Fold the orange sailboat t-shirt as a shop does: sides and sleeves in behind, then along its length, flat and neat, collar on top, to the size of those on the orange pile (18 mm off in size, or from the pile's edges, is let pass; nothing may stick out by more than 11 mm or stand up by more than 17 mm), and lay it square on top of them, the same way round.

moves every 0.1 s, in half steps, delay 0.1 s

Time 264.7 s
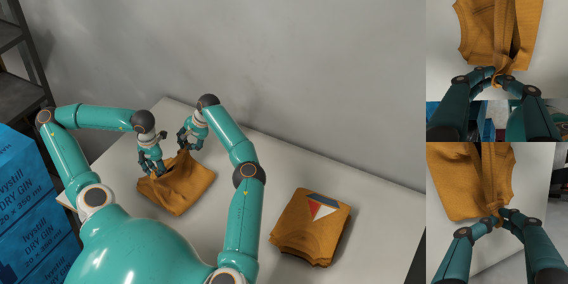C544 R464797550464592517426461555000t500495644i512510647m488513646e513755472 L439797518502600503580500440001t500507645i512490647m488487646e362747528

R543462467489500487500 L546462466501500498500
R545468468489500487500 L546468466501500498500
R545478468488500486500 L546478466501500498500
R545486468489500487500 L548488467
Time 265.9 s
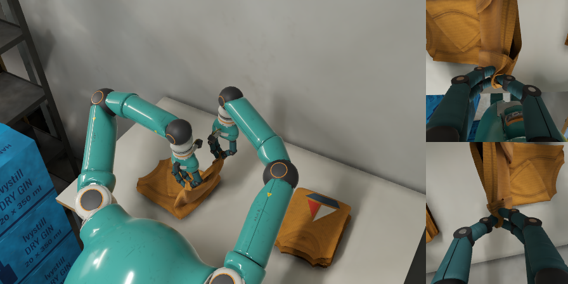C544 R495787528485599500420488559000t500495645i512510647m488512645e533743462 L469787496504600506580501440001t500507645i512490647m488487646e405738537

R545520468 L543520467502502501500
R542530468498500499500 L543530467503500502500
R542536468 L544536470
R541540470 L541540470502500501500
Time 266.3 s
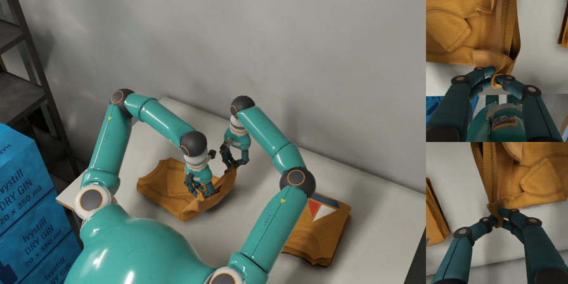C544 R504792521487599499420490559000t500495645i512510647m488512645e543744456 L478792489502600508580503440001t500507645i512490647m488487646e420737536

R540542472 L538544471502500501500e560510484
R538544473500500497500 L537546472502500501500e556510483
R536546474 L536544474502500501500
R533546474 L533546474500500503500
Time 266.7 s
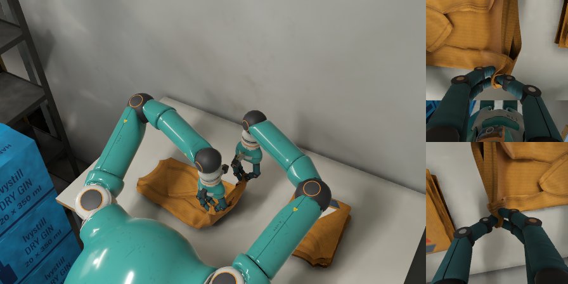C544 R514803514488599499420491559000t500495645i512510647m488512645e554750448 L488803482501600510580505440001t500507645i512490647m488487646e437741532

R532546476 L532548476
R529546479 L529546479502500501500
R527546480e522516479 L525546479
R523544482e520512482 L523546482502500501500
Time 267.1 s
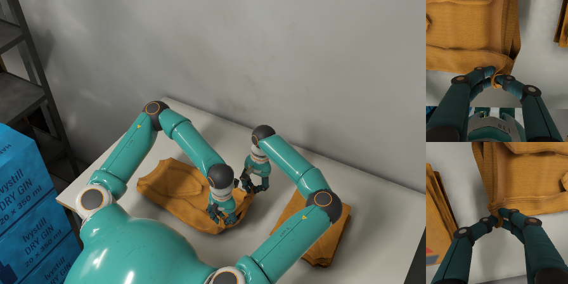C544 R520813509488599498420491559000t500495645i512510647m488512645e561755443 L494814477499599510580507441001t500507645i512490647m488487646e447746528

R520542485 L520542485
R518540486 L516538487
R515534489 L513534489
R511530491 L511530491502502501500
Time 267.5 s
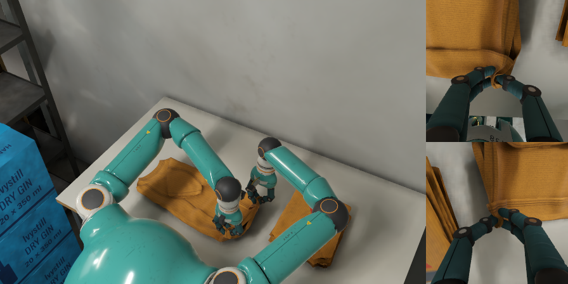C544 R524821506488599498420491559000t500495645i512510647m488512645e563757441 L498821474499599511580508441001t500507645i512490647m488487646e452750526

R509526494 L510526493
R508520496 L507520493
R505516496 L505516496
R502508497
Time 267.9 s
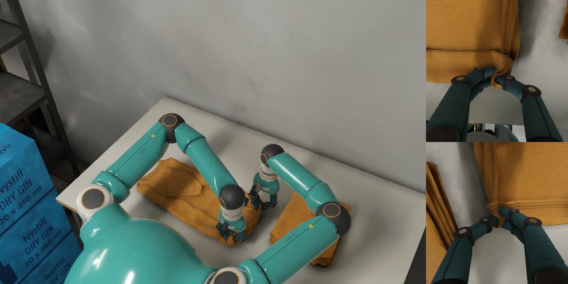C544 R526826505488599498420491559000t500495645i512510647m488512645e565761439 L499826473498599512580509440001t500507645i512490647m488487646e455754524

hold
L500500500
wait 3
Lt500481488i500517491m500515493
L500498500t500499497i500502497m500503498
L500498500500498500500t500513500i500492499m500494500
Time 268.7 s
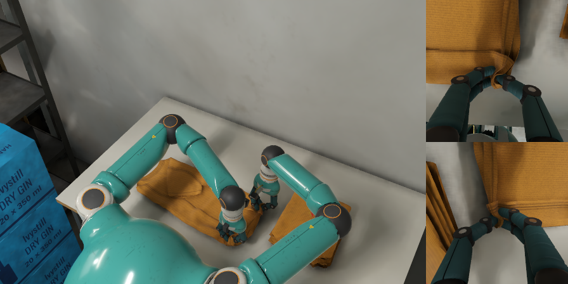C544 R526827504488599498420491559000t500495645i512510647m488512645e565761439 L500827473498599512580509440003t500508645i512489646m488487646e456754524

Lt500515501i500490500m500493501
Lt500514501i500489501m500492501
L500498500t500506501i500495501m500496501
Lt500501500i500499500m500499500
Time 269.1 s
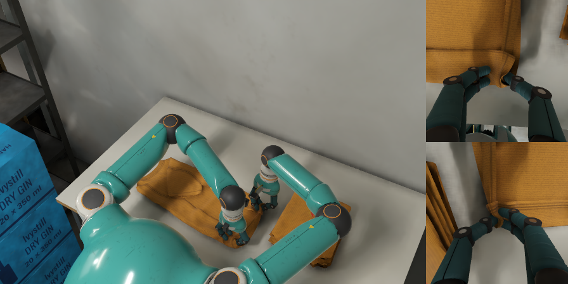C544 R526827504488599498420491559000t500495645i512510647m488512645e565761439 L500827473498599512580509441025t500522645i512480646m488480646e456754524

hold
L499498502t500495498i500504499m500504499
Lt500491497i500507498m500507498
Lt500490497i500507498m500508498
Lt500503502i500498501m500498501
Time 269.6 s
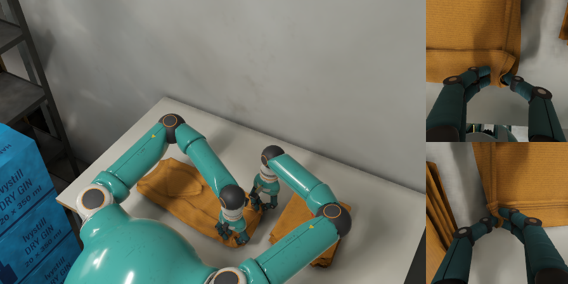C544 R526827504488599498420491559000t500495645i512510647m488512645e565761439 L500826473498599512580509441015t500516643i512484645m488484645e455754524

Lm500495502
hold
hold
L500496500t500501500
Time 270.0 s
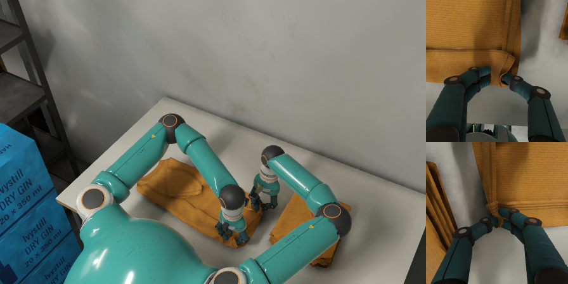C544 R526827504488599498420491559000t500495645i512510647m488512645e565761439 L500826473498599512580509441022t500520646i512481646m488481647e455754524

L500492500i500499500
L500488500
L498484499502500501500
L498480499e499478494
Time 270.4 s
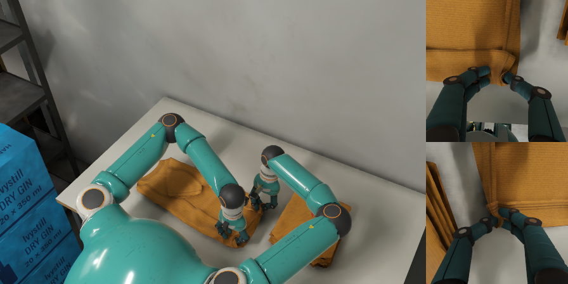C544 R526827504488599498420491559000t500495645i512510647m488512645e565761439 L499824473498599512580509441024t500521646i512480647m488480647e455753524

L500478500e498482496
L499476502e492482501
L497476500e494488501
L496478502500506500500e496490499
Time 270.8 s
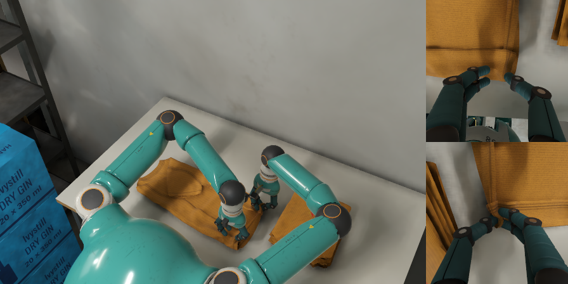C544 R526827504488599498420491559000t500495645i512510647m488512645e565761439 L499820473498599512580509441024t500521646i512480647m488480647e454749524

L495484504502512501500
R500504500 L490490510504518505500
L486488517505524506500
L479490522504528505500
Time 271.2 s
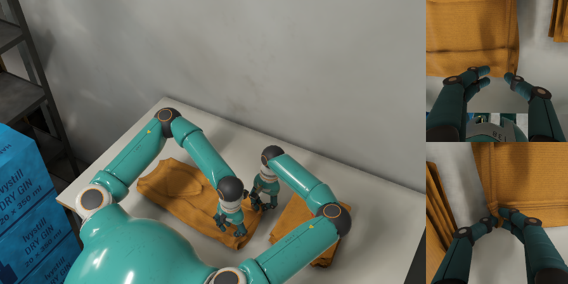C544 R526827504488599498420491559000t500495645i512510647m488512645e565761439 L498816474497599514575511435024t500521646i512480647m488480647e453747524

L476490527504530505500
L473492535504530508500
L471492538504528508500
L468494539505528506500
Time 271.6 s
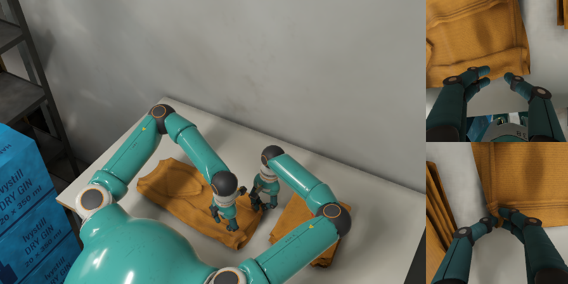C544 R526827505488599498420491559000t500495645i512510647m488512645e565761439 L492814481496598518556517419024t500521646i512480647m488480647e446746529

L468494541505528506500
L470494542504528508500
L471496541504528508500
L476496537504528508500
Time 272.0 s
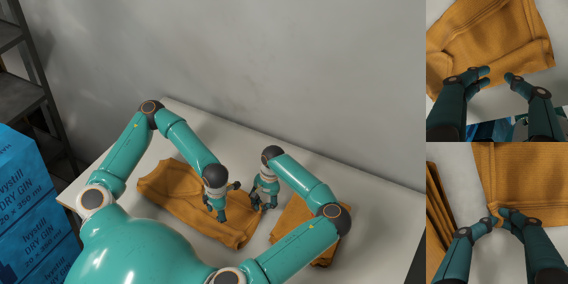C544 R526827504488599498420491559000t500495645i512510647m488512645e565761439 L486813489496598522539522411024t500521646i512480647m488480647e439746532

L482498536505528506500
L487498532507530505500e475496507
L490500527508530503500e479494505
L496502527513530499500e486496502
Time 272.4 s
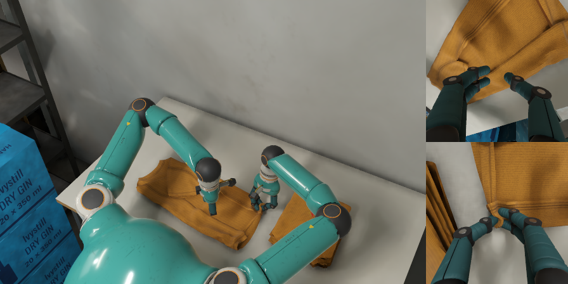C544 R526827505488599498420491559000t500495645i512510647m488512645e565761439 L482812497496596526518526405024t500521646i512480647m488480647e432746535

L499504526517530497500e488498504
L499506526517530497500e489500502
L500508527518530496500
L504512530518530496500
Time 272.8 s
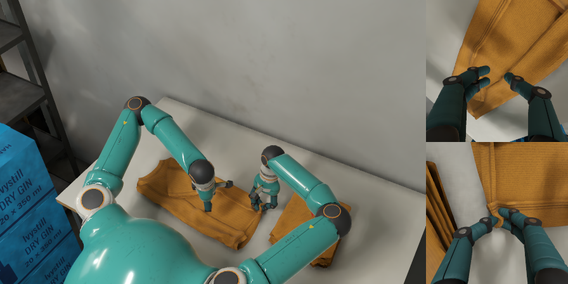C544 R526827504488599498420491559000t500495645i512510647m488512645e565761439 L482813504506592538494538408024t500521646i512480647m488480647e428746537

L505514531518532496500
L507514532518532496500
L508516530518530496500
L510518531517528497500
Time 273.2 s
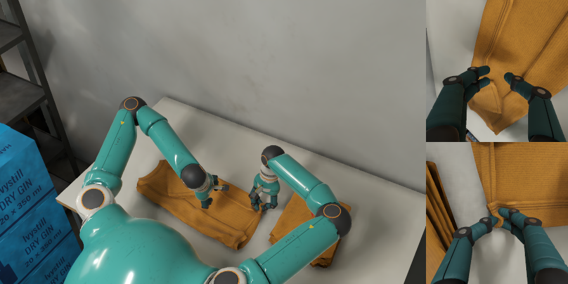C544 R526827505488599498420491559000t500495645i512510647m488512645e565761439 L483816510518587546476549416024t500521646i512480647m488480647e425747538

L509518529515526496500
L512516525512524496500
L509516521512522496500
L509512519511518498500
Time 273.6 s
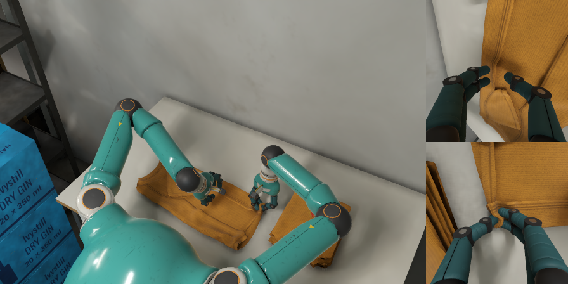C544 R526827505488599498420491559000t500495645i512510647m488512645e565761439 L485819516530581550462558428024t500521646i512480647m488480647e420751540

L508510516508514499500
L508508513507512497500
L506508509504508498500
L502504504503504500500
